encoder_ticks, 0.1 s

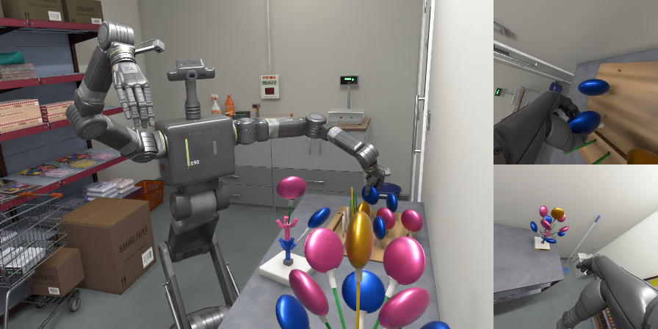R joints 126 40 -75 61 -98 102 -160, 518 -320 1409, -1 0 -100, 100 0 -1, 96, tips 15 -12 123, 21 106 124, 4 106 125, -13 107 122, -28 104 102. L joints 85 81 -101 79 59 -94 90, 313 668 939, -32 -8 -94, 10 -99 5, 30, tips 17 -22 125, 22 -68 126, 5 -67 125, -10 -40 66, -22 -39 60. Torso joints 347. Base. Camera 1467 -534 1547, -85 44 -28, 47 88 -6
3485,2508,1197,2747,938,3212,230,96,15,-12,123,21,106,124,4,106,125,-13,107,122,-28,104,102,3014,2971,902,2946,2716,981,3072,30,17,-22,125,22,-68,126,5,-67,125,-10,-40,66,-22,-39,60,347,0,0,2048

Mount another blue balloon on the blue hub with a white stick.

3485,2508,1197,2748,938,3212,230,96,15,-12,123,21,106,124,4,106,125,-13,107,122,-28,104,102,3056,2978,941,2998,2695,999,2946,15,17,-32,125,22,-62,124,5,-63,123,-10,-40,66,-21,-39,60,347,0,0,2048
